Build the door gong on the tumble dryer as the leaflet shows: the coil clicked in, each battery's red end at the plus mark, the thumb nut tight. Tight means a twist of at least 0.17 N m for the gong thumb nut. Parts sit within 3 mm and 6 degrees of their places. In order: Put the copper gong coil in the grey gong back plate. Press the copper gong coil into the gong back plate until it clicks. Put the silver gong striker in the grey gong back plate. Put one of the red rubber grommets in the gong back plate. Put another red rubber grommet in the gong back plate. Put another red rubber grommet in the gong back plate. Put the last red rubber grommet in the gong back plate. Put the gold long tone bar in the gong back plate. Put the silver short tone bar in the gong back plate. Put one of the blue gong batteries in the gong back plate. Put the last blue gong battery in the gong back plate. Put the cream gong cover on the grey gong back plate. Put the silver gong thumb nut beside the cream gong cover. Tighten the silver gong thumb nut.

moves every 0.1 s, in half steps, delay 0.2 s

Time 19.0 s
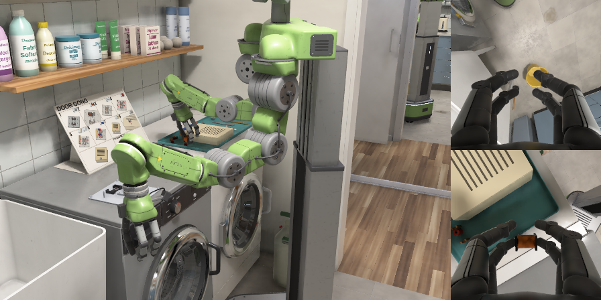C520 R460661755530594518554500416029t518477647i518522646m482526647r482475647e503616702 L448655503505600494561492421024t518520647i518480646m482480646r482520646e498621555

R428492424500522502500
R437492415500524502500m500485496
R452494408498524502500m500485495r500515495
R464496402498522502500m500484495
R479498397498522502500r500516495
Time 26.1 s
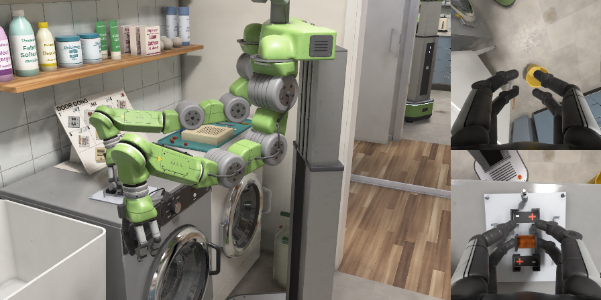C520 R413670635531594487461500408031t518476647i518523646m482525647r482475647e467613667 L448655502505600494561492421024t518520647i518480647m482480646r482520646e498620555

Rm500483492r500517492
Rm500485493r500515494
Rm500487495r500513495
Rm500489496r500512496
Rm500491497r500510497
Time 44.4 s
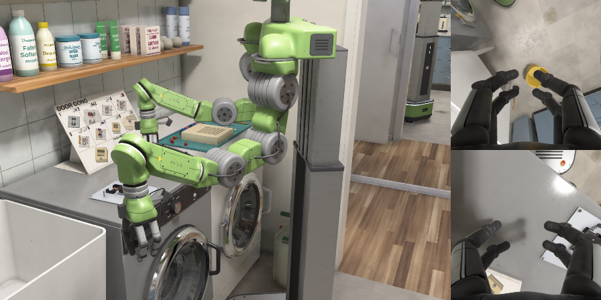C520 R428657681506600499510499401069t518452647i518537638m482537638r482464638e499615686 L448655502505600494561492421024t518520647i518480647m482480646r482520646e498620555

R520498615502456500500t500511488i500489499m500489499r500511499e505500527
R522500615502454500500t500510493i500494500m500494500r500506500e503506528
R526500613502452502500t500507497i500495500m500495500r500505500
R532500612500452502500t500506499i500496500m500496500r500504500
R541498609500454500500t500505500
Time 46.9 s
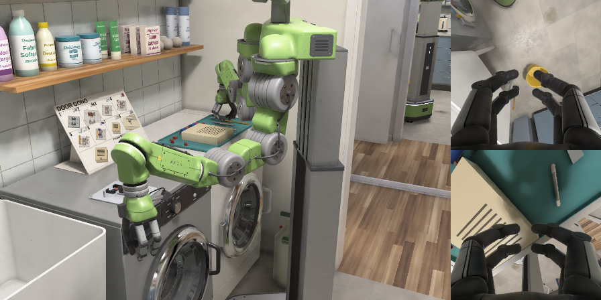C520 R500660813500600500590500543016t518484631i518516630m482516630r482484630e516606738 L448655503505600494561492421024t518520647i518480647m482480646r482520646e498620555

R526508553502478500500
R520512542504484500500
R513522530504488500500
R506530517502492500500
R503536506
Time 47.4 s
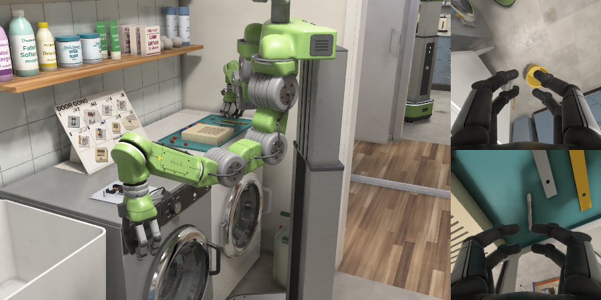C520 R508664830500600499578501562016t518484631i518516630m482516630r482484630e518599754 L448654503505600494561492421024t518520647i518480646m482480646r482520646e498620555

R500530500
R500514498
hold
hold
hold
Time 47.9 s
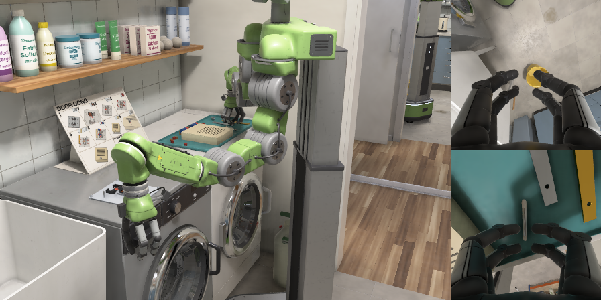C520 R509671832500600499576500565016t518484631i518516630m482516630r482484630e519602756 L448654503505600494561492421024t518520647i518480647m482480646r482520646e498620555

hold
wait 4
R503498494
hold
hold
hold
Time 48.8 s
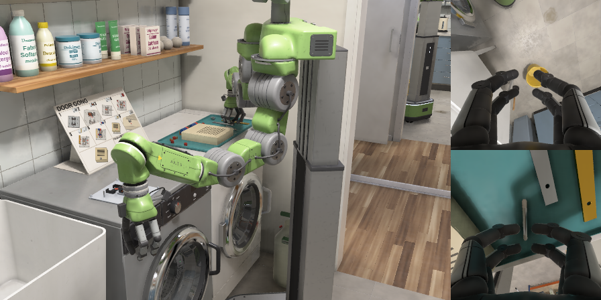C520 R509671832500600500576500565016t518484631i518516630m482516630r482484630e519602756 L448654503505600494561492421024t518520647i518480647m482480646r482520646e498620555

hold
R502508498
R500518498
R500528498
R500530500
R502526498
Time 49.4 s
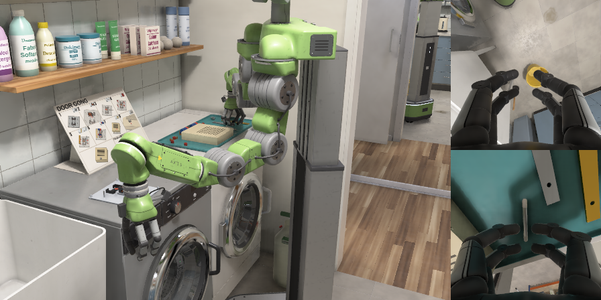C520 R509673832500600500576500565016t518484631i518516630m482516630r482484630e519603756 L448655503505600494561492421024t518520647i518480647m482480646r482520646e498620555

R502518498
hold
hold
hold
Rt500505500i500495500m500495500r500505500
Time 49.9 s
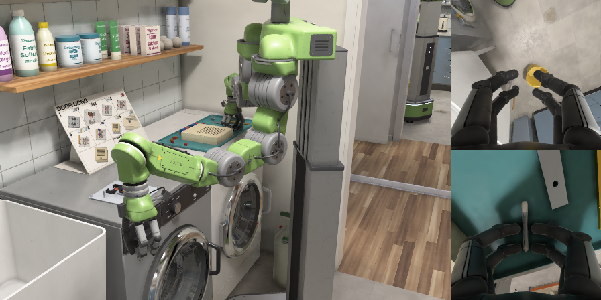C520 R509679832500600500576500565016t518484631i518516630m482516630r482484630e519606756 L448654503505600494561492421024t518520647i518480647m482480646r482520646e498620555

hold
Rt500505500
Rt500504500i500495500m500495500r500505500
Ri500495500m500495500r500505500
Rt500498500i500498500m500498500r500505500
Rt500500498i500498498m500498498r500502498
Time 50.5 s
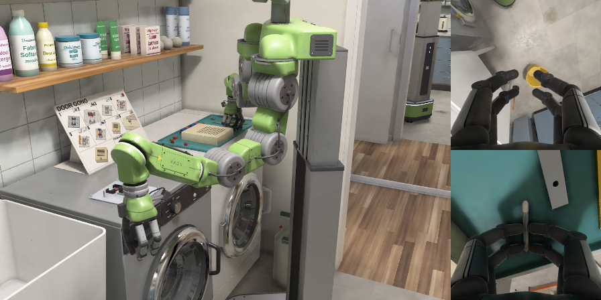C520 R509679832500600500576500565005t518490631i518511630m482511630r482489630e519606756 L448655503505600494561492421024t518520647i518480647m482480646r482520646e498620555

Rt500502497i500495496m500495496r500505496
Rt500503498m500495497
Ri500497498r500504498
Ri500496499m500495498r500505498
Rt500503499i500495498m500494497r500506497
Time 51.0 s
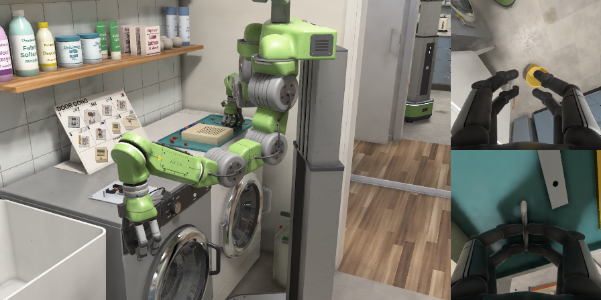C520 R509679832500600500576500565003t518490629i518509629m482510630r482491630e519606756 L448655503505600494561492421024t518520647i518480647m482480646r482520646e498620555

hold
Ri500495497
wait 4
R502490498
R502482498
R502474500
R502474500
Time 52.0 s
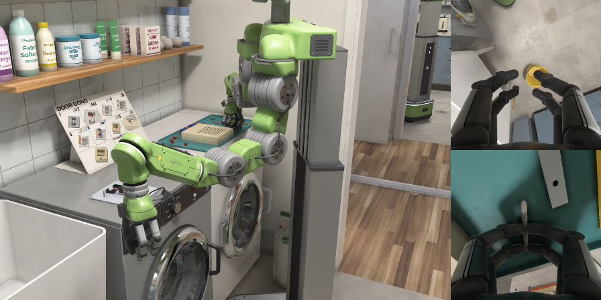C520 R509678831500600500576500565002t518490630i518509630m482509630r482491630e519606756 L448654503505600494561492421024t518520647i518480647m482480646r482520646e498620555

R502472500
R502474498
R500476498
R500476496500502500500
R492472485
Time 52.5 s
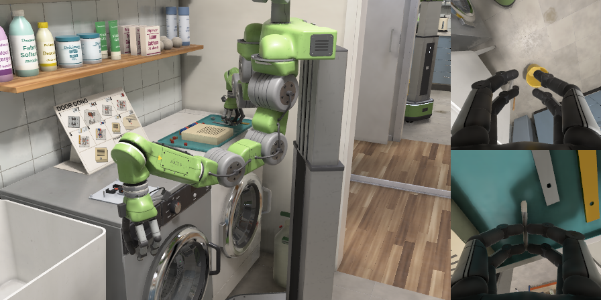C520 R509672832500600500576500565002t518490630i518509630m482509630r482491630e519603755 L448654503505600494561492421024t518520647i518480647m482480646r482520646e498620555

R481472470500504500500
R463478448500508500500
R447484428498512500500
R439488415498514500500
R437488411498514500500
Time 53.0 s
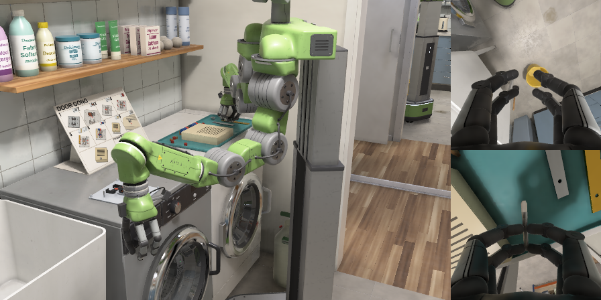C520 R504666826500600501578500562002t518490630i518509630m482509630r482491630e517604749 L448654503505600494561492421024t518520647i518480647m482480646r482520646e498620555

R435490409498514500500
R435490409498516500500
R435488409498516500500
R433488408498514500500
R433490408496514502500
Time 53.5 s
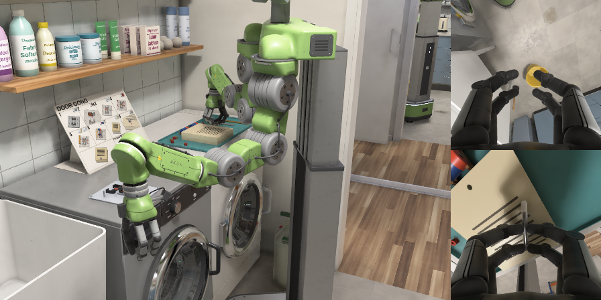C520 R487663803500600501586499551002t518490630i518509630m482509630r482491630e512610730 L448655503505600494561492421024t518520647i518480647m482480646r482520646e498620555

R436490407496516502500
R440492407498516500500
R442494405498516500500
R442496403498514500500
R444496401498514500500
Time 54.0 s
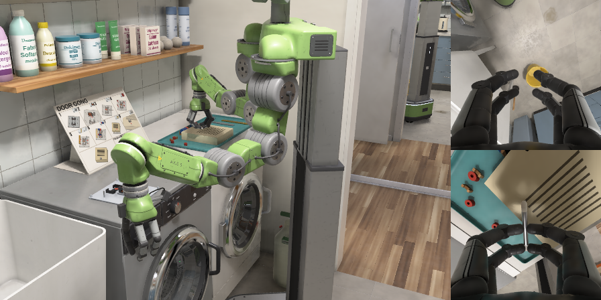C520 R470660778500600501592499539002t518490630i518509630m482509630r482491630e510613714 L448655503505600494561492421024t518520647i518480647m482480646r482520646e498620555

R446496402498516502500
R446498402498516502500
R448500400496514500500
R451502398496514500500
R450502400498516500500
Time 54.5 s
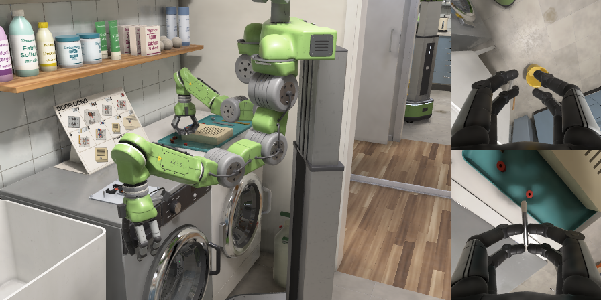C520 R453659749500600501597500524002t518490630i518509630m482509630r482491630e510617702 L448655503505600494561492421024t518520647i518480647m482480646r482520646e498620555

R450502400498516502500
R450500400498514502500
R450500400498514500500
R450498400498516500500
R451500398498516502500
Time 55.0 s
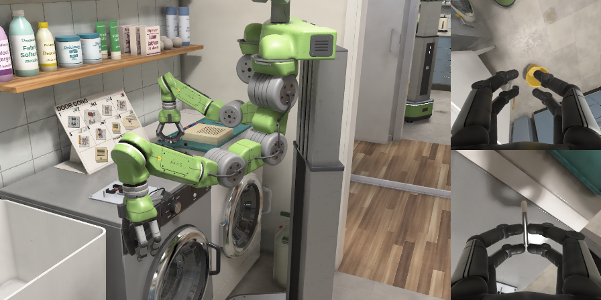C520 R441659725500600500599500512002t518490630i518509630m482509630r482491630e508620695 L448655503505600494561492421024t518520647i518480647m482480646r482520646e498620555

R452500400498514502500
R454500401498514502500
R457502399500516502500e465496474
R459504399500516502500t500504498i500494497e465490472
R461506397498514502500e463490470
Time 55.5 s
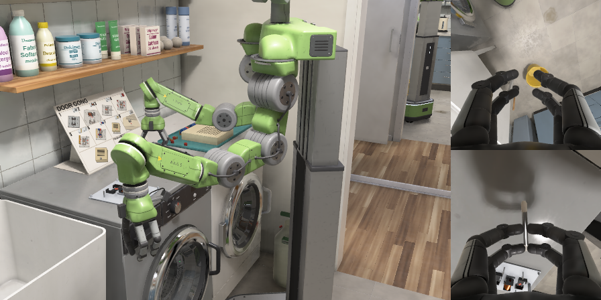C520 R427660698501600500600499498002t518490630i518509630m482509630r482491630e500622690 L448655503505600494561492421024t518520647i518480647m482480646r482520646e498620555

R461508395498514502500e457502467 Le498498500
R463508395498514502500
R465508396498514502500
R467508396498514502500
R469510396498516502500
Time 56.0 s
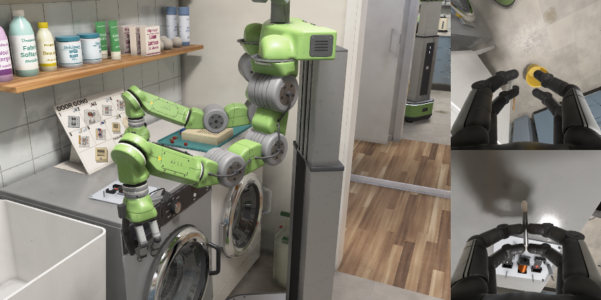C520 R416662667501600501599499483002t518491630i518509630m482509630r482491630e489620681 L448655502505600494561492421024t518520647i518480647m482480646r482520646e498620555

R471510396498516502500
R471508398498514502500
R470508404498512502500
R473508413498512502500
R478506423498512504500
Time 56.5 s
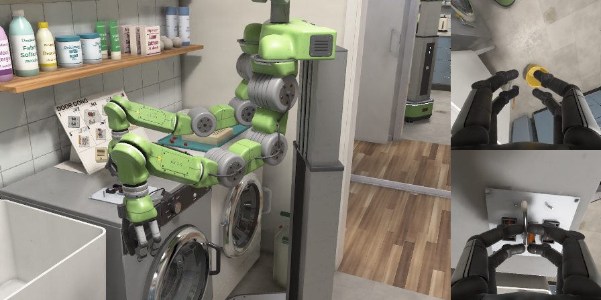C520 R408664642501600501596499471002t518491630i518509630m482509630r482491630e477620668 L448655502505600494561492421024t518520647i518480647m482480646r482520646e499620555

R481504434498510504500
R483504448498508502500
R488506461498506502500
R493518475
R496530485500502502500
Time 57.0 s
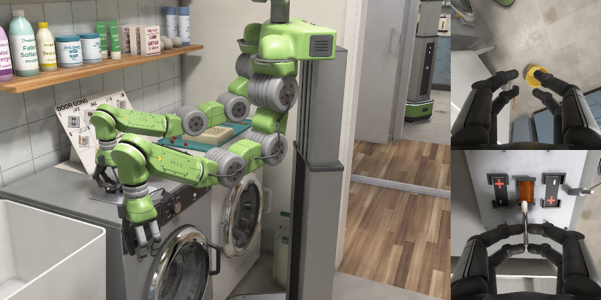C520 R402667622501600500592499462002t518491630i518509630m482509630r482491630e469616657 L448655502505600494561492421024t518520647i518480647m482480646r482520646e499620555

R498536496
R500532500
R502518502
hold
hold
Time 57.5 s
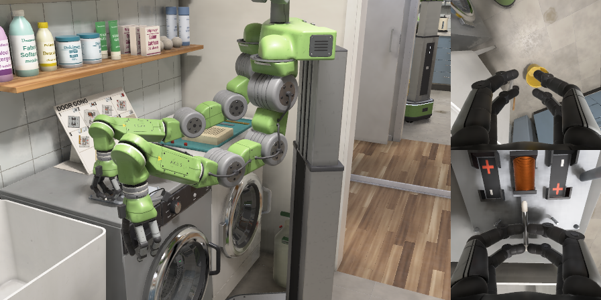C520 R400675617501600501592500460002t518491630i518509630m482509630r482491630e468617654 L448655502505600494561492421024t518520647i518480647m482480646r482520646e499620555

hold
R502498504
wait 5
R504498504
R503498506t500504497i500494496m500495498r500505498
hold
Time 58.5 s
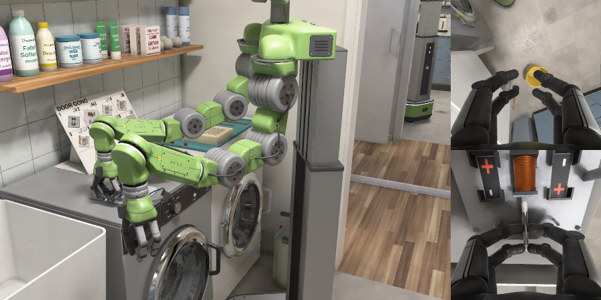C520 R400675618500600500592500460002t518491630i518509630m482509630r482491630e468617654 L448655502505600494561492421024t518520647i518480647m482480646r482520646e499620555

hold
hold
R504500504
R505502507
R507504507
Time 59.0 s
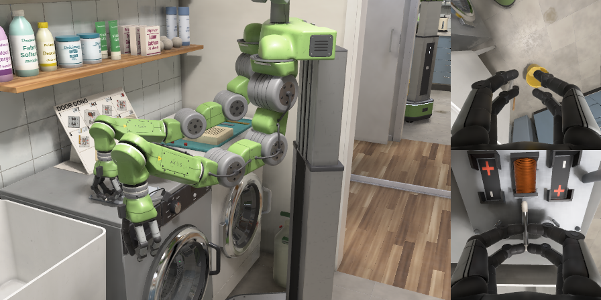C520 R400675618500600500592500460002t518491630i518509630m482509630r482491631e468618655 L448655502505600494561492421024t518520647i518480647m482480646r482520646e499620555

R507504507
R507502507
R505498509
R505498511
R505498511
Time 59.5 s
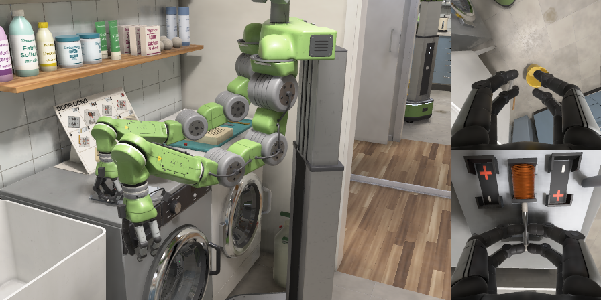C520 R401676619500600500592500460002t518491630i518509630m482509630r482491631e469619656 L448655502505600494561492421024t518520647i518480647m482480646r482520646e499620555

R508498515
R510498517
R510498519
R510498519
R508498517
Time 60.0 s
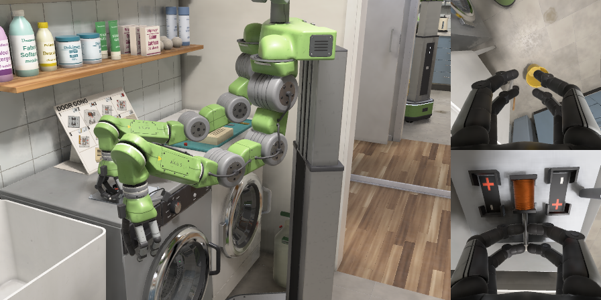C520 R403676623500600500592500460002t518491630i518509630m482509630r482491631e471621658 L448655502505600494561492421024t518520647i518480647m482480646r482520646e499620555

R508500517
hold
R503498506
hold
hold
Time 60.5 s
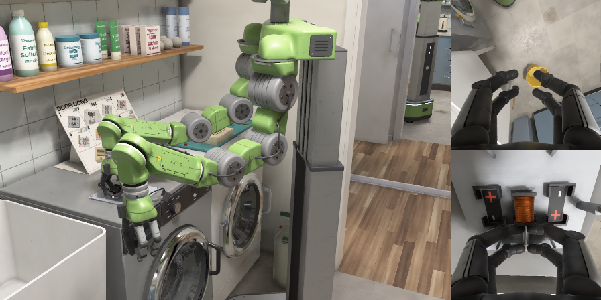C520 R404676626500600500592500460002t518491630i518509630m482509630r482491631e473623660 L448655502505600494561492421024t518520647i518480647m482480646r482520646e499620555

hold
Rt500502498i500497498m500498499r500503498
Rt500501500i500499500m500499500r500501500
Rt500499500i500501500m500501500r500499500
Rt500498500i500502500m500502500r500498500
R504500502t500497500i500503500m500503500r500497500
Rt500496500i500504500m500504500r500496500
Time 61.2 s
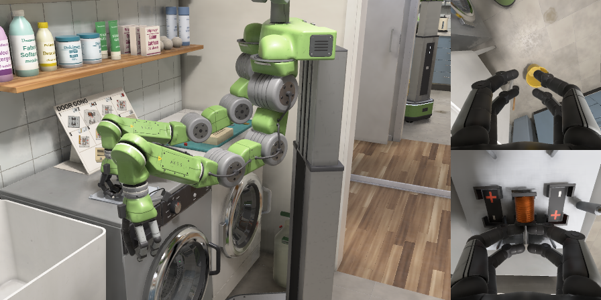C520 R404676626500600500592500460003t518490630i518510630m482510630r482490631e473623660 L448655502505600494561492421024t518520647i518480647m482480646r482520646e499620555

Rr500496500
Rt500498501
R502498502
Rm500502501
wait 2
Rm500502500
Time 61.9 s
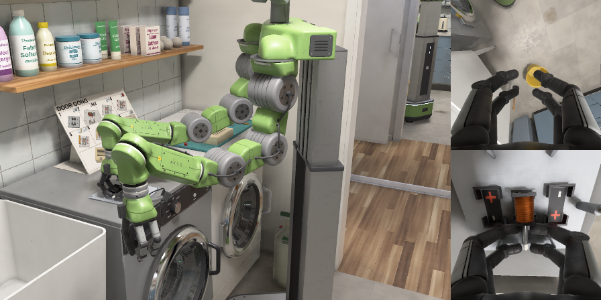C520 R404676626500600500592500460012t518486631i518514630m482514631r482486631e473623660 L448655502505600494561492421024t518520647i518480647m482480646r482520646e499620555

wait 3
R500494498498498502500
R499484492496498502500
R494480483489500505500
R487484470479500510500i500501501m500499500
R484488462470500513500
R484488460470500513500
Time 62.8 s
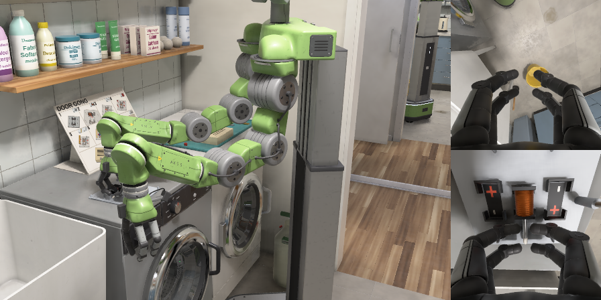C520 R403674624499600497592500461012t518486631i518514630m482515630r482486631e473623660 L448655502505600494561492421024t518520647i518480647m482480646r482520646e499620555

R486490464473500511500
R491492475479500510500
R496494485487500507500
R500498496494502503500
R502498500
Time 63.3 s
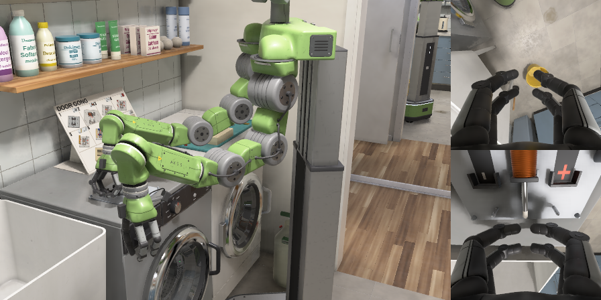C520 R399672614490596475592500461013t518486631i518514631m482514630r482486631e474627662 L448655502505600494561492421024t518520647i518480647m482480646r482520646e499620555

hold
hold
Rt500505500i500495500m500495500r500505500
hold
Rt500505500i500495500r500505500
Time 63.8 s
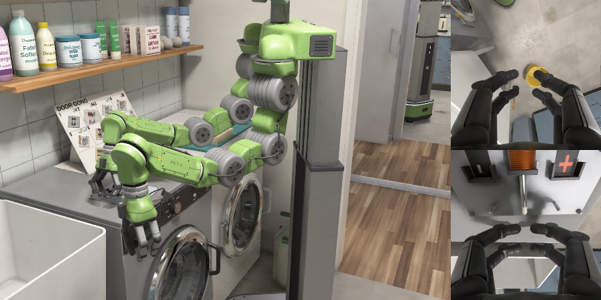C520 R398671612487595472592500460013t518486631i518514631m482514630r482486631e475628662 L448655502505600494561492421024t518520647i518480646m482480646r482520646e499620555

Rt500504500i500495500m500495500r500505500
Rt500503500i500495500m500495500r500505500
Rt500504500i500495500r500505500
Rt500501499i500497498m500497499r500503498
Rt500508494i500487491m500487492r500513491
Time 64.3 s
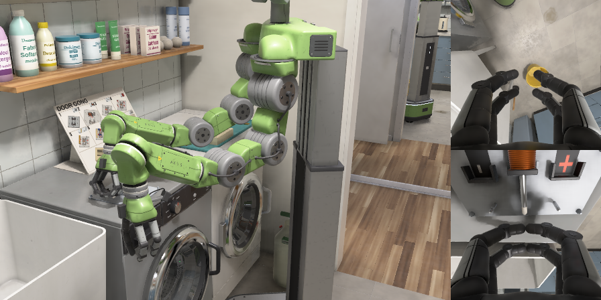C520 R398671612487595472592500460000t518492631i518508631m482508630r482492631e475628662 L448655502505600494561492421024t518520647i518480647m482480646r482520646e499620555

R502504502t500505496i500491494m500491495r500509494
R502514502t500502499i500496498m500497498r500503498
R502520502t500501500i500497499m500498499r500503499
R503520506i500498499
R505516511t500501499r500503499
R508508517
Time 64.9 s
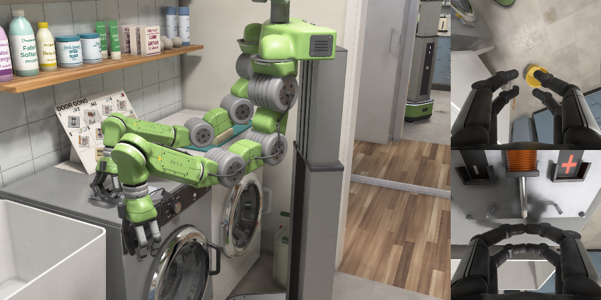C520 R398674612487595472592500460000t518493630i518505630m482506630r482494630e475629663 L448655502505600494561492421024t518520647i518480646m482480646r482520646e499620555

R510500521r500503498
R512498523t500504497i500493495m500493495r500508495
R512498523t500511492i500484488m500483488r500517487
R512498521500498500500t500510494i500485490m500485490r500515490
R510498521m500485491
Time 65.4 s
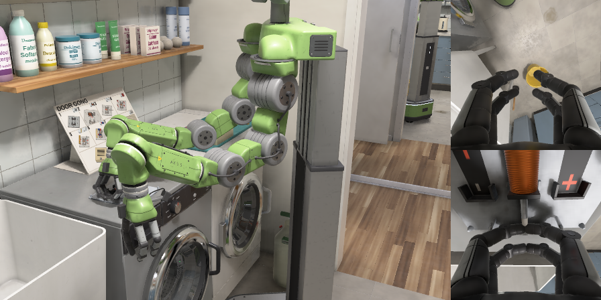C520 R400676616487595471592500460000t518493630i518505630m482506630r482494630e478632665 L448655502505600494561492421024t518520647i518480646m482480646r482520646e499620555

R508498521i500486492
R508498515
Ri500486491
R502494502
R498490498
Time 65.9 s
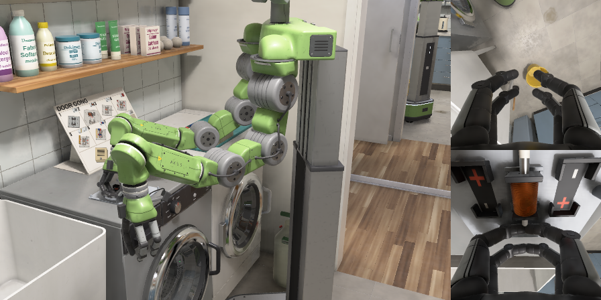C520 R402676621487595471592500461000t518494630i518505630m482506630r482494630e480634668 L448655502505600494561492421024t518520647i518480646m482480646r482520646e499620555

R500478500t500510493i500484489m500484489r500517489
R503466506t500512492i500482487m500481487r500519487
R507464511t500514490i500479484m500479484r500522484
R507470511t500516488i500476481m500477481r500524481
R505480509t500517486i500474478m500474478r500526478
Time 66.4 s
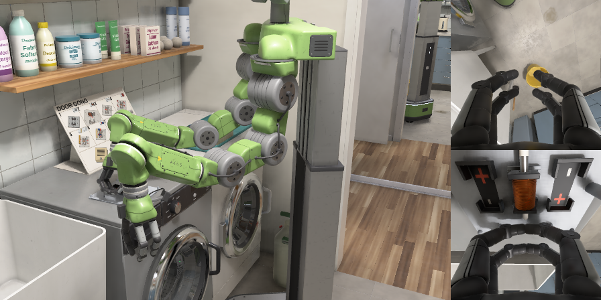C520 R402673621488595471592500461000t518494630i518505630m482506630r482494630e479632668 L448655502505600494561492421024t518520647i518480646m482480646r482520646e498620555

Rt500519484i500472475m500472475r500528475
Rt500515487i500476480m500476480r500524480
Rt500511491i500481486m500481486r500519486
Rt500507494i500487490m500487490r500513490
Rt500503497i500493495m500493495r500507495
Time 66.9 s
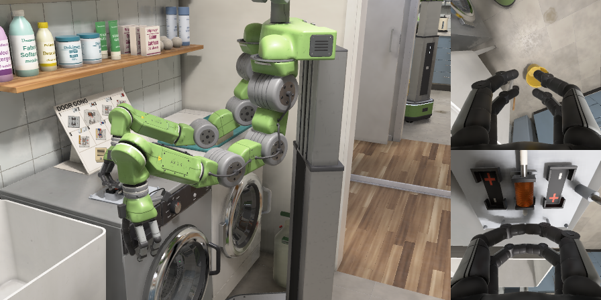C520 R403668623488595471592500461000t518495629i518505629m482505629r482495630e479631668 L448655502505600494561492421024t518520647i518480647m482480646r482520646e498620555

Rt500498500i500500499m500500499r500500499
Rt500498500i500501500m500501500r500499499
Ri500501500
Rm500500499
Rt500504497i500495496m500495496r500506496
R502500504504500498500t500503498i500496497m500496497r500505497
R503502508511500495500t500497500i500503500m500502500r500498500
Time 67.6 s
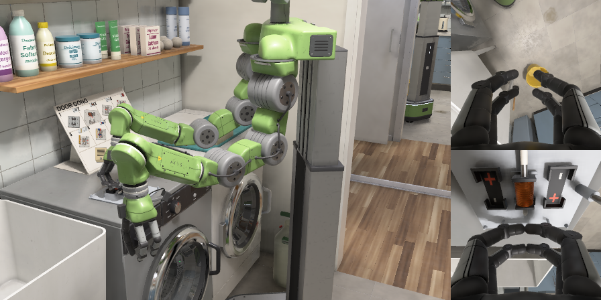C520 R403668623488595471592500461000t518492630i518506630m482507629r482493629e479631668 L448655502505600494561492421024t518520647i518480646m482480646r482520646e499620555

R505502509515502494500t500491502i500510502m500509502r500490502
R505502509517502492500t500490502i500512502m500511502r500488502
R503502508515500494500r500491502
R503500506t500498500i500504501m500504501r500496501
Rr500500501
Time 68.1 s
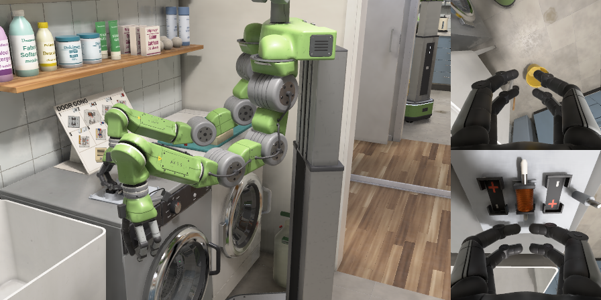C520 R403669624492598481592500460011t518485630i518513630m482513630r482487630e477628666 L448655502505600494561492421024t518520647i518480647m482480646r482520646e499620555

Rt500501500i500499500m500499500r500501500
Rt500501500
Rt500501500
Rt500501500i500499500m500499500r500501500
Rt500501500
Rt500501500i500499500m500498500r500502500
Rt500501500i500499500m500499500
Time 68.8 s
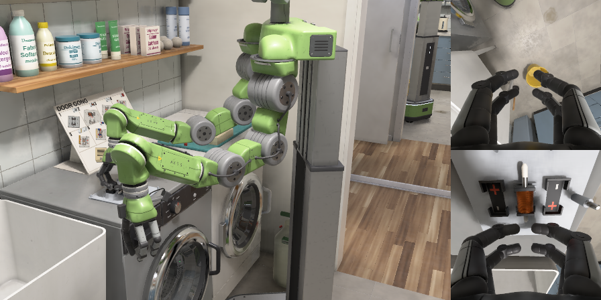C520 R403669625493599484592500460015t518485630i518516631m482516631r482484631e476627665 L448655502505600494561492421024t518520647i518480647m482480646r482520646e499620555

hold
R502506502
R502518502
R502526502
R504526502
R504520502
hold
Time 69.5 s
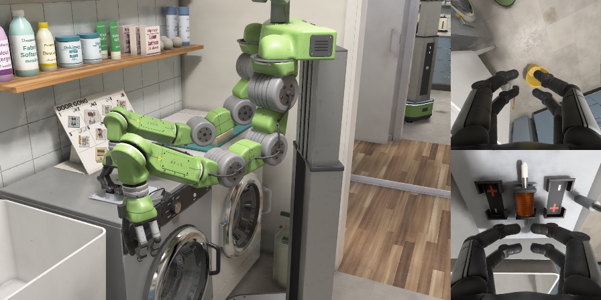C520 R403672625493599484592500460014t518485630i518515631m482515631r482486631e477629665 L448655502505600494561492421024t518520647i518480647m482480646r482520646e499620555

hold
hold
hold
Rt500504500i500495500m500495500r500505500
hold
Rt500504500i500495500m500495500r500505500
